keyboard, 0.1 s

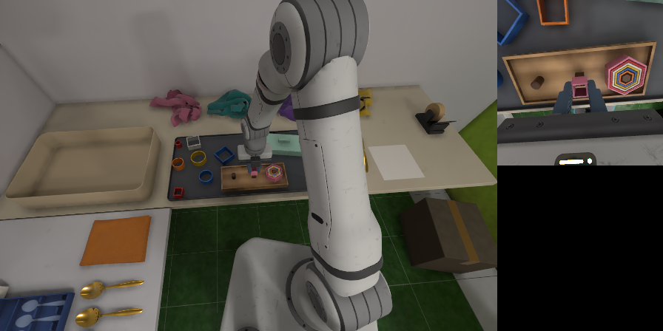R 20 690 445, 0 100 -2, 100 0 7, 23. Camera 1559, 0 83 56, 100 0 0

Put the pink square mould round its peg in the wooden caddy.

> f3 x10
